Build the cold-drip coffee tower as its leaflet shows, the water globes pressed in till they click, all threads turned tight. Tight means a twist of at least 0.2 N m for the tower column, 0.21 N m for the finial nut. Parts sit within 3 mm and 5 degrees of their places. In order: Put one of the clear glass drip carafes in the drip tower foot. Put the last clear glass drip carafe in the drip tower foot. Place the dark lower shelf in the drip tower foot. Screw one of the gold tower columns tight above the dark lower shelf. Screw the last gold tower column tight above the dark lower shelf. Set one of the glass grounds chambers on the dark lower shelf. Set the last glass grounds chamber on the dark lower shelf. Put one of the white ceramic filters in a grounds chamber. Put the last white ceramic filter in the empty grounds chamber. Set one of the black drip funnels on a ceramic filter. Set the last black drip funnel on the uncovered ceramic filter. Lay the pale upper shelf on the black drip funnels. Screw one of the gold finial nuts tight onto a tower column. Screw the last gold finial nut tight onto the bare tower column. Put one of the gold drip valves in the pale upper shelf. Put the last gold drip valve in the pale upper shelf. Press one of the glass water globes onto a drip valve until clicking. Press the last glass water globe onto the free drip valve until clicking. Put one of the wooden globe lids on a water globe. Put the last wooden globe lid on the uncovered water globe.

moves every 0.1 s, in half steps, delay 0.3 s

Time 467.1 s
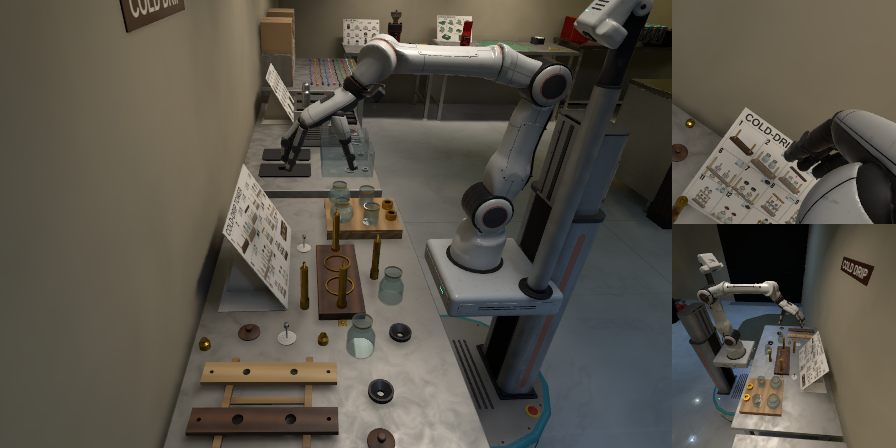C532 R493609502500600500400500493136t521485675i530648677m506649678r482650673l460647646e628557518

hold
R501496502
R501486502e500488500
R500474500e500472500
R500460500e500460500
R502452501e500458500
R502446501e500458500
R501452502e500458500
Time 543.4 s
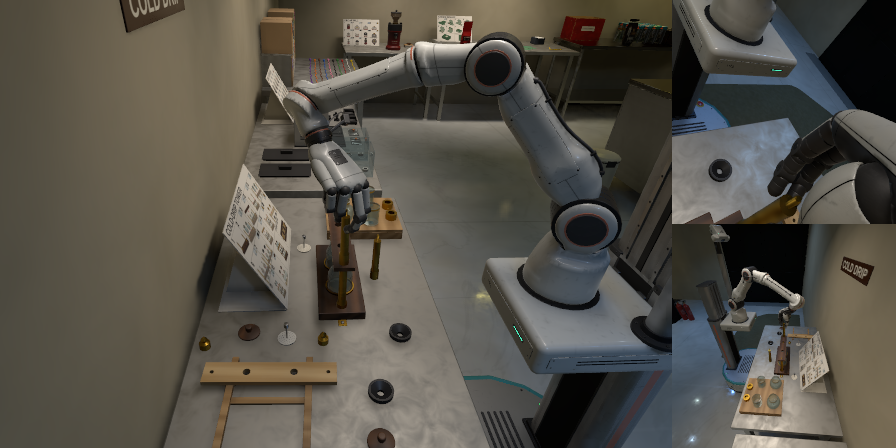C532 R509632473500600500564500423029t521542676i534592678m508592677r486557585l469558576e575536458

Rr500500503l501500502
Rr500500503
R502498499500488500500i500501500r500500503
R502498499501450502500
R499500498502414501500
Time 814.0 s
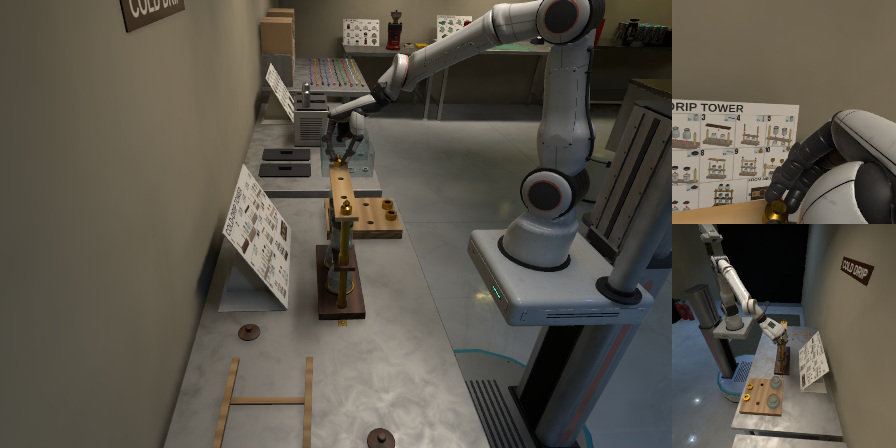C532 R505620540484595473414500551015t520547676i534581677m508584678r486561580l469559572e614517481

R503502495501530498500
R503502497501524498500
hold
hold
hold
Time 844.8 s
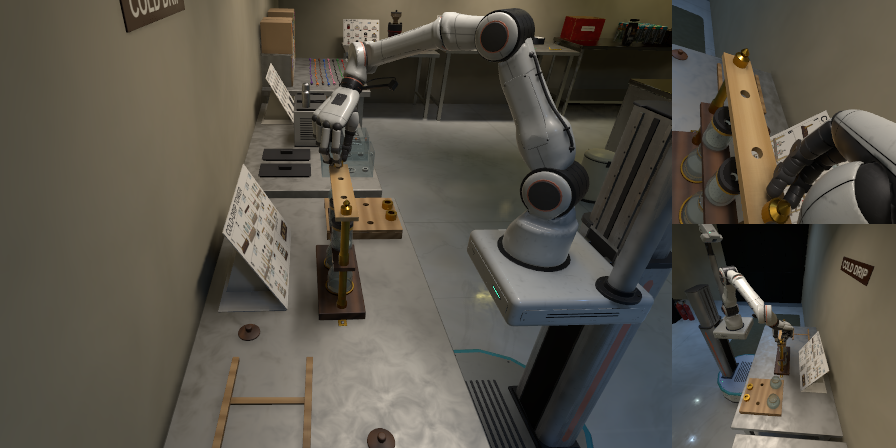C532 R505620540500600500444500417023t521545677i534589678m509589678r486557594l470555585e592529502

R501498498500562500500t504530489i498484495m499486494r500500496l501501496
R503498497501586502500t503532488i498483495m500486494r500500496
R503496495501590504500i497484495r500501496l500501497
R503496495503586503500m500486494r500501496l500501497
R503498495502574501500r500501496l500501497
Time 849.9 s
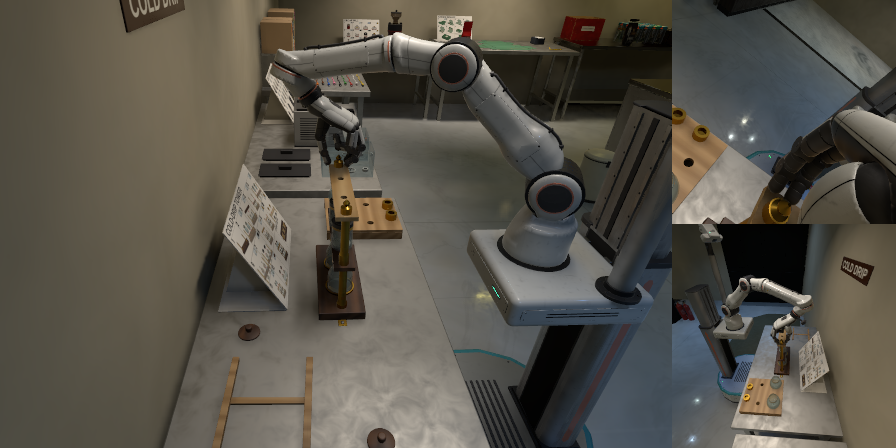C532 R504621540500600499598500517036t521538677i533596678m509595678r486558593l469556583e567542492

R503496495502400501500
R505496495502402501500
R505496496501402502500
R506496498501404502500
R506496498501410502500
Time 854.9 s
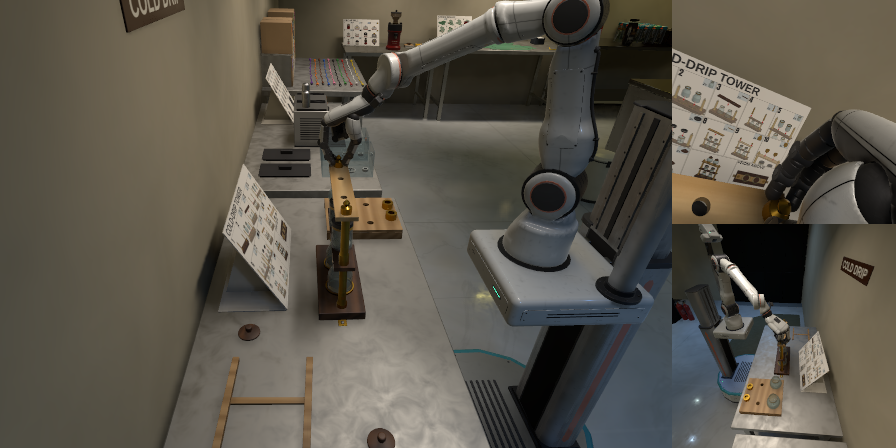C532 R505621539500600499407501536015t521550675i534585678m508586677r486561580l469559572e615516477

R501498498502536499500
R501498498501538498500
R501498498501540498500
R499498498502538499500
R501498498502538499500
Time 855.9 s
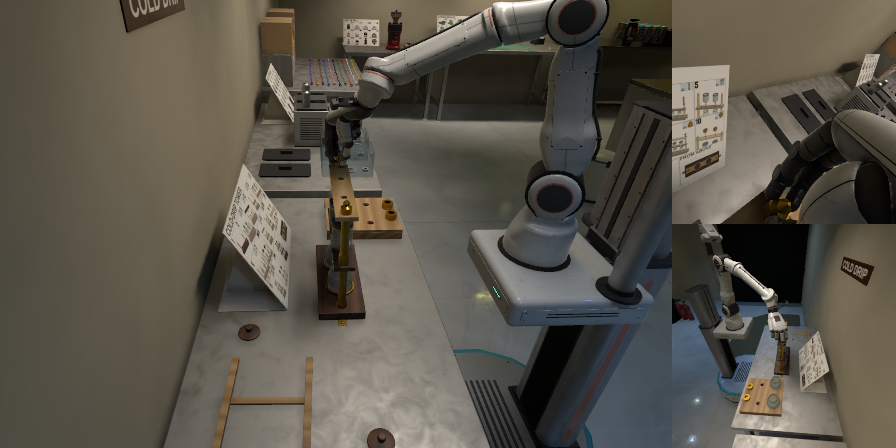C532 R505621538499600499456500590015t521550675i534585678m508587677r486561580l469559572e612516475

R501498502499598496500
R501498502499598496500
R501498502499598498500
R501498502498600499500
R503498503498604499500
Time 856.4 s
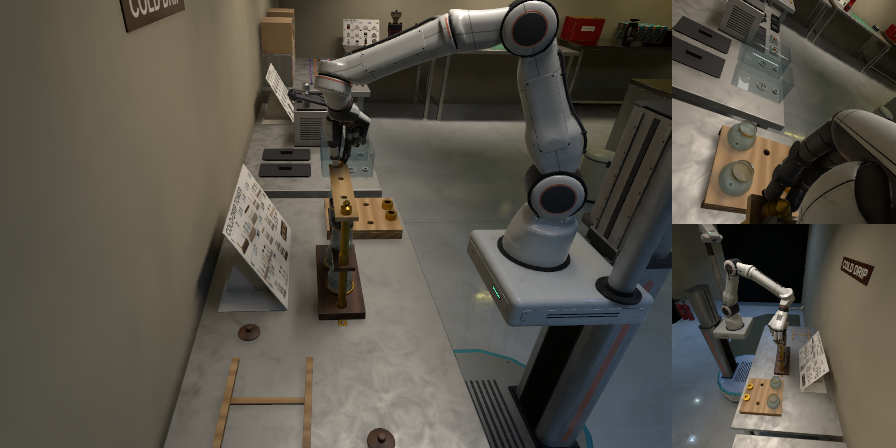C532 R504621539499600500539500592015t522549676i534585678m508586677r486561580l469559572e591523479

R503498503498602499500t504530489i496483494m500487494
R502498501498576499500t502515495i498492497m500494497
R502498499496536501500t500501500i500501500m500501500
Rt500499500
Rt500498500i500501500m500501500
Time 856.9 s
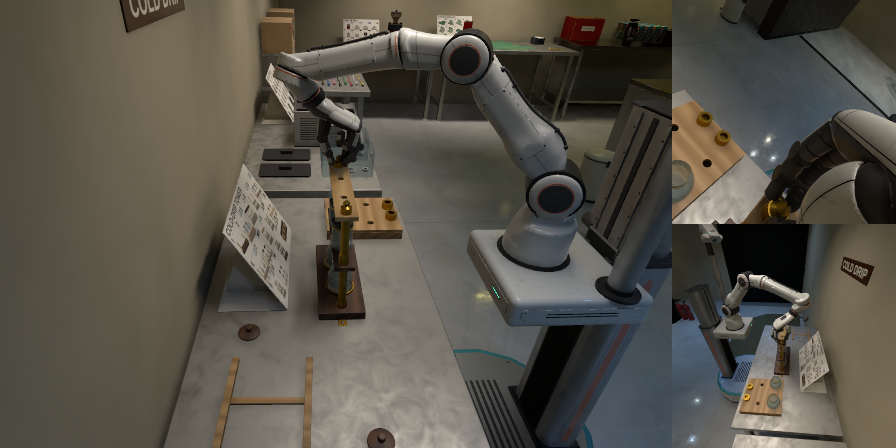C532 R504621539500600501598500522015t522549676i534584678m508586677r486561580l469559572e569541490

Rt500498500i500502500m500502500
Rt500498500i500503500m500503500
Rt500492500i500509500m500509500r500500504l500499502
Ri499508499m501507500r500497508l501497508
Ri499505500m501504501r500498505l500498506
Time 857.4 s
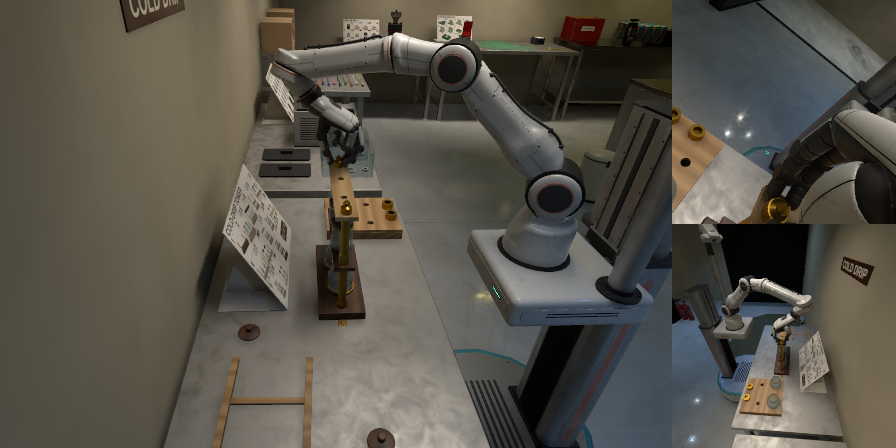C532 R504621539500600500600500506021t521546676i535588678m508589677r486561580l469559572e566544493

Rr500497508l502497505
Rm500499500r500498506l501498504
Rr500498505
Rr500500503
Rr500500502l500501502
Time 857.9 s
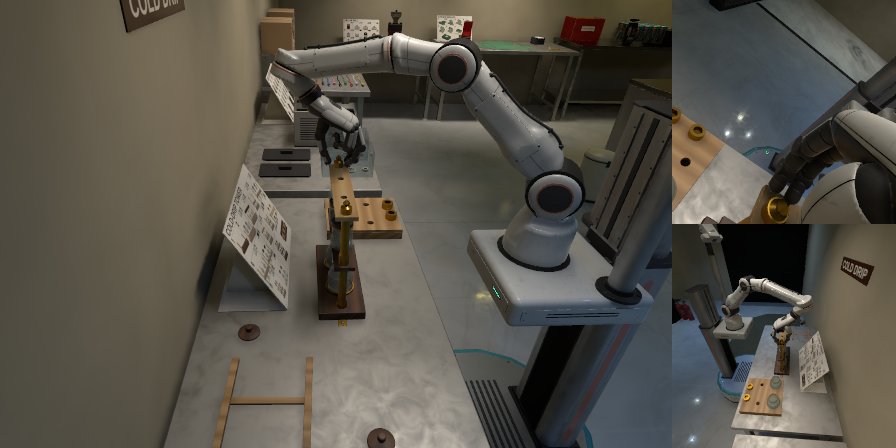C532 R504621539500600499600500507036t521539676i534596678m509596678r486558589l470555580e566544493

Rt500499501m500501500
R504498499502474499500
R504498499502432499500l501500501
R503496495500404500500
R503496495500396500500
R503496495502396499500
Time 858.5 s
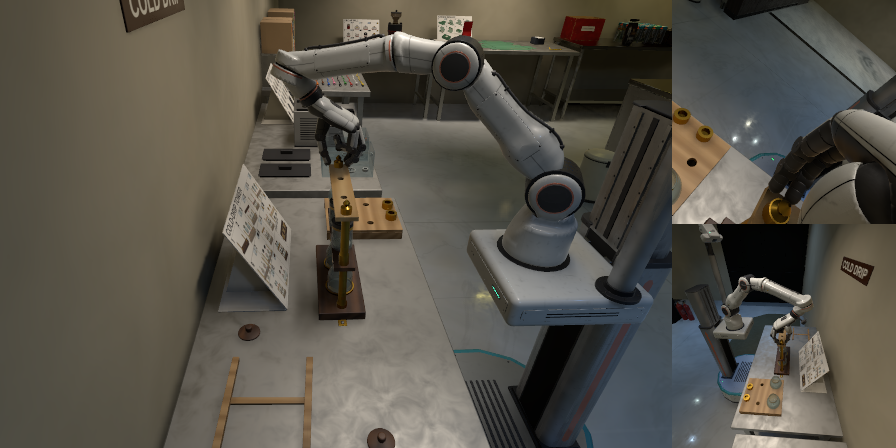C532 R504621540500600500598500521037t521537677i534596678m509596678r486557594l469555584e567543492

R503496495502400501500
R503496495502402501500
R505496495502402501500
R505496495501402502500
R505496496501408504500
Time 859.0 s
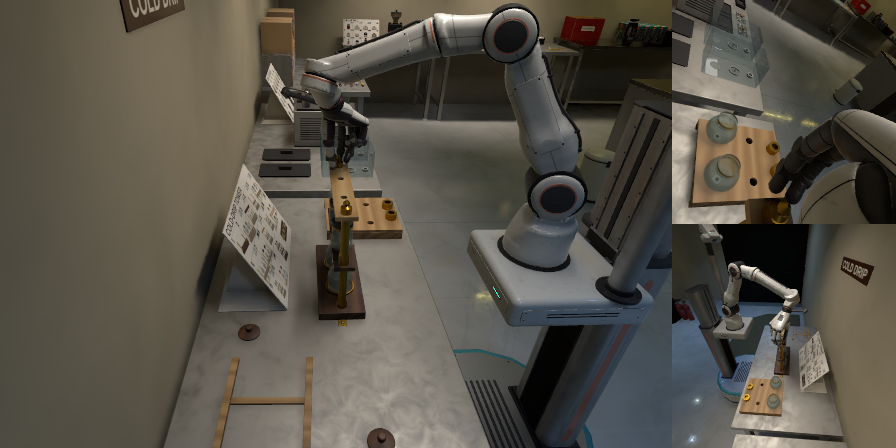C532 R504621539501600499541500591037t521537677i534595678m509596678r486557594l470555584e586526480

R506498498501414504500
R506498498501426504500
R504496501499444504500
R502496501499456502500
R502498501501460502500
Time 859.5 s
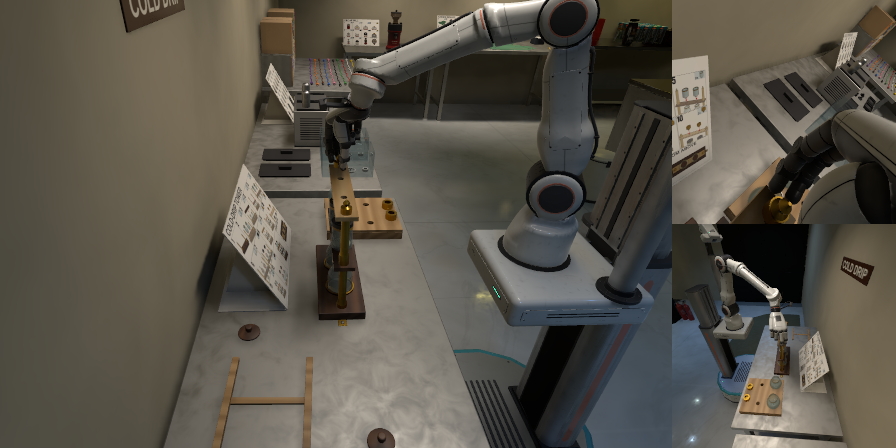C532 R505621538502600500457501590037t521537677i534595678m509596678r486557594l470555584e609517475

R504498499501462502500
R504498499499462502500
R502498501499462502500
R501498504499464502500
R501498502499466502500
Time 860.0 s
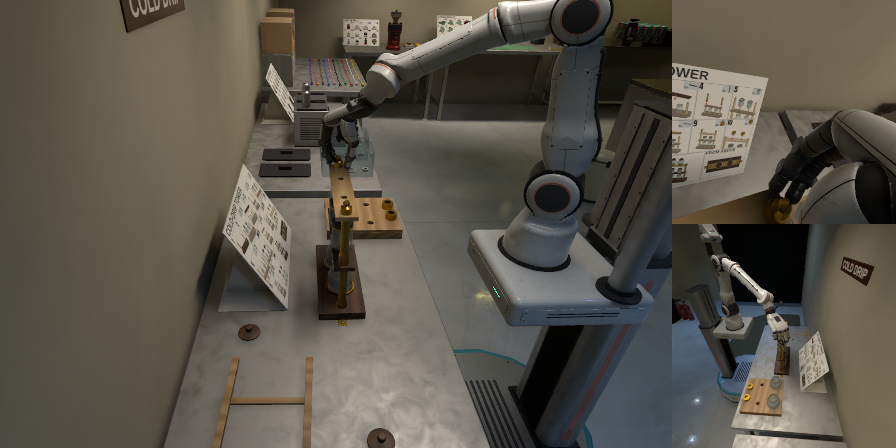C532 R505621538501600500424501565037t521537677i534595678m509596678r486557594l470555584e616516474

R502498501498466501500
R502498501500464500500
R500498500499462502500
R502500499499458502500
R501498502498452501500
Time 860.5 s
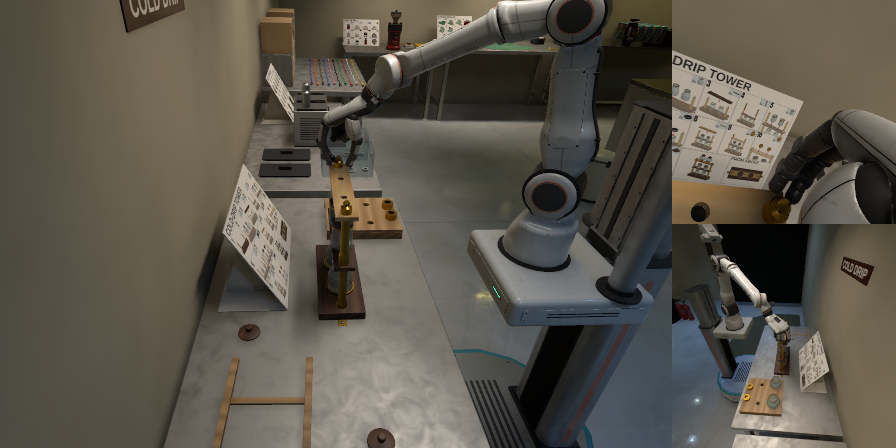C532 R506621539501600501407501537037t521537677i534595678m509596678r486557594l470555584e616516476

R501498502498450501500
R501498502498450501500
R502500499498440501500
R501500502498426501500
R501502504498418499500t500502500i500498500m500498500
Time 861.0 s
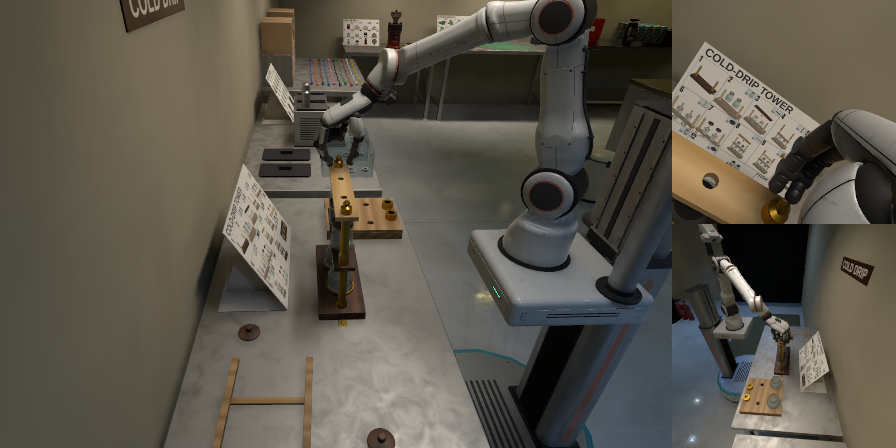C532 R505621539500600501400500495037t521537677i534595678m509596678r486557594l470555584e611517482

R501502502498412499500t500505499m500499500r500500499l500501500
R501500502497410497500t500502500m500498500r499500500
R501500502497440497500t501508498i500496499m500497499r500500499
R500500500495476497500t500501500i500498500m500499500r500500501
Rt500504500i500495500m500496500
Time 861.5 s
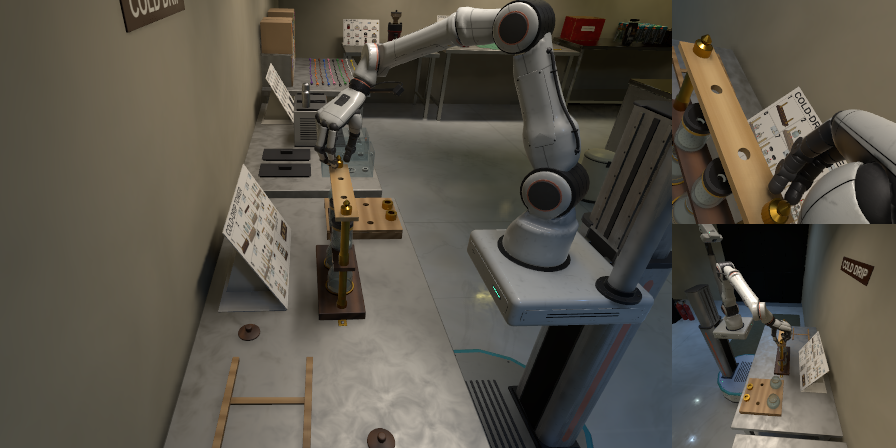C532 R505621539499600502430501429033t521540677i534594678m509595678r486557593l470555584e599524496

hold
Rt500503500i500496500m500496500
Rt499500500i500499500m500499500
Rt501512497i499494498m500495498r500500497l500500498
Rt502522493i498489497m500490496r500500496l501500496
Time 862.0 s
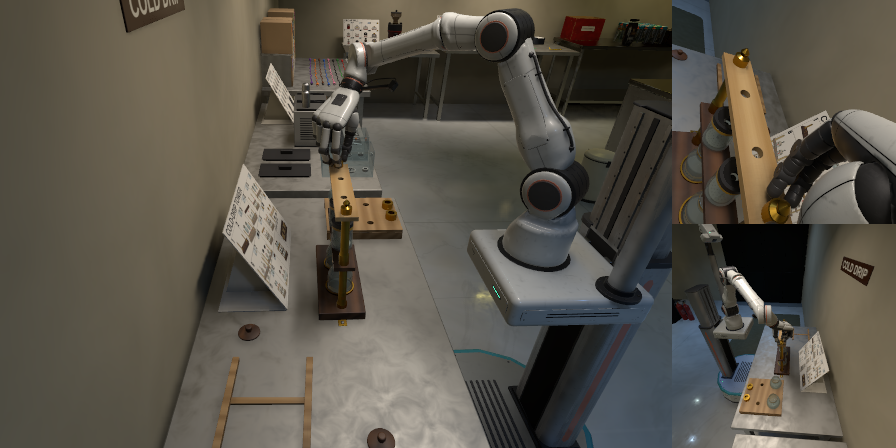C532 R505621540500600500444500417023t522545676i534588678m509590678r486557594l470556584e592529502

Rt502523493i498489497m500490496r500500496l501501496
R501498498t501516495i499492497m500492497r500500496l501501496
R501498498502518499500t502523492i498488496m499488496r500500496l501501497
R501498498502556499500t503530488i498484494m499485494r500500496l501501497
R503498495501584502500t504531488r500501496l500501497
R503498495501590504500t504532487i497484494m500486494r500501496l500501497
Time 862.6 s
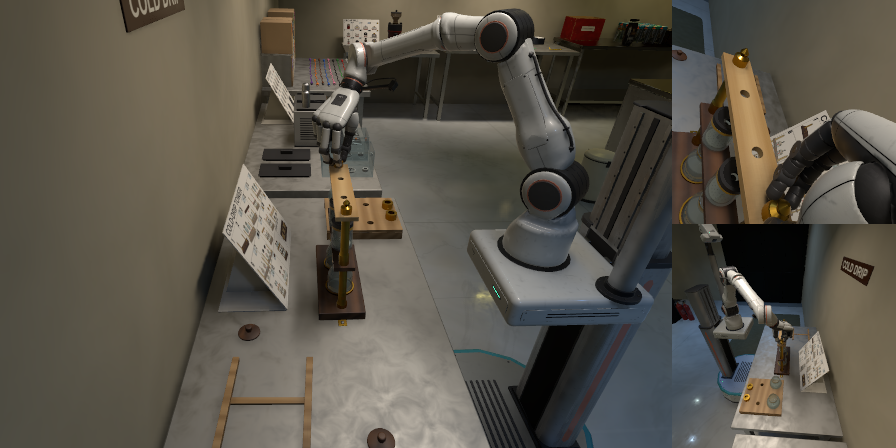C532 R505621540500600500443500418017t521549676i533586677m509588677r486557589l470557579e592529502

R503498495501586504500r500501496l500501497
R503498495502576501500r500501496l500501497
R501498496502562501500
R501498496502554501500t505531488r499502498l500501498
R501498496502550501500
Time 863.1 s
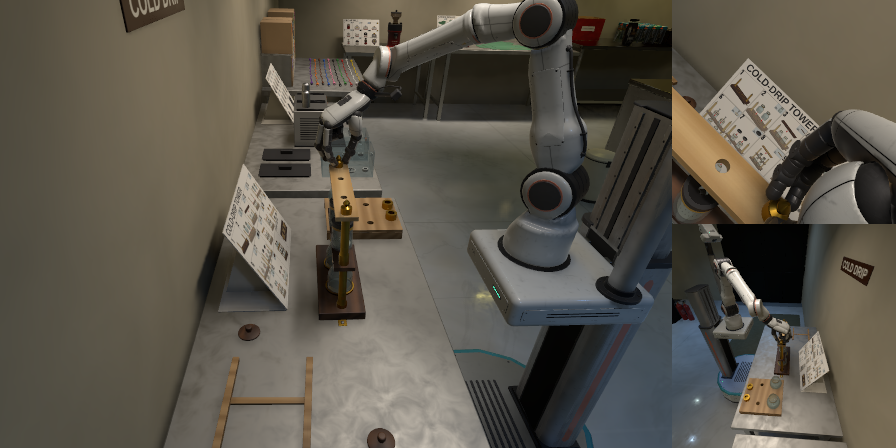C532 R506621539501600499402501479015t521550675i534585677m508587677r486558583l470558575e606520488

R501498496502548501500
R501498498502542501500r500502499
R501498498502536499500
R501498498502534499500
R501500498502536499500
